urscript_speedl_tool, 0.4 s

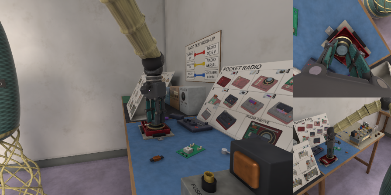R 29 175 581, 0 100 0, -65 0 76, 35. Camera 239, -1 15 99, 100 5 0

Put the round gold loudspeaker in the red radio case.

speedl(in_tool([0.001, 0.004, 0.024, 0.00, 0.00, 0.00]), a=5)
rq_move(254)
